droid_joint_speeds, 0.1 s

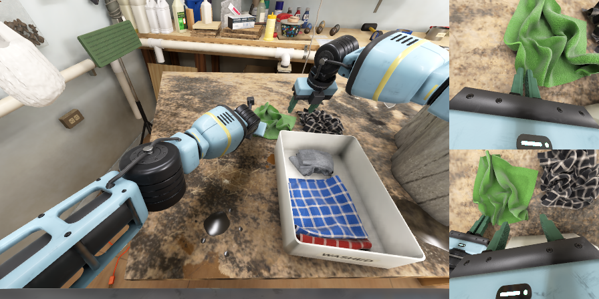R joints 123 31 -101 62 -90 72 -148, 700 -272 141, 31 0 -95, 0 -100 0, 64. L joints 100 -18 -89 24 60 -40 29, 723 -121 18, 61 -28 -74, -42 -91 1, 6. Torso joints 425. Base. Head 0 47. Camera 183 0 484, 68 0 -73, 0 -100 0

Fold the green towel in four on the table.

[0.00, 0.00, 0.00, 0.00, 0.00, 0.00, 0.00, 0.42, 0.00, -0.07, 0.02, -0.12, 0.04, 0.00, -0.09, 0.97, 0.000, 0.000, 0.000, 0.00, 0.00, 0.00]
